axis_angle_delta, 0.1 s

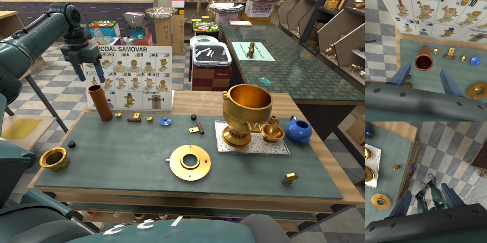R 335 -288 311, -1 0 -100, -57 -82 0, 72. L 496 577 220, 0 0 -100, 26 -96 0, 70. Base. Head 23 44. Camera 105 33 546, 66 28 -70, 39 -92 0

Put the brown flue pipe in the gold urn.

right position: 0.0 0.0 0.0
left position: 0.0 0.5 -0.6; rotation: 0.65 0.28 0.71 0.7
base: 0.0 0.0 0.0
